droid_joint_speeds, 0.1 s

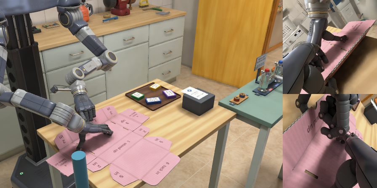R joints 30 59 -66 47 89 -73 -86, 588 -155 -4, 9 1 -100, 1 100 1, 96, tips 12 -37 106, 20 130 107, 1 133 107, -13 131 105, -30 124 84. L joints 10 44 -82 87 0 -57 59, 503 -118 30, 26 -16 -95, -85 42 -31, 23, tips 16 -21 106, 17 -73 107, 6 -44 75, -10 -40 66, -21 -39 59. Torso joints 559. Base. Camera 1304 -756 741, -53 70 -48, 79 61 1

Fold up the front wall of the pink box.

[0.34, -0.21, -0.16, 0.58, -0.17, 0.03, 0.25, 0.00, 0.005, 0.005, 0.011, 0.000, 0.000, 0.000, 0.000, 0.000, 0.000, 0.000, 0.000, 0.000, 0.000, 0.000, 0.000, 0.02, -0.46, -0.27, 0.22, -0.97, -0.27, 0.54, 0.77, 0.000, 0.000, 0.000, 0.000, 0.000, 0.000, 0.000, 0.000, 0.000, 0.000, 0.000, 0.000, 0.000, 0.000, 0.000, 0.003, 0.000, 0.000, 0.00]
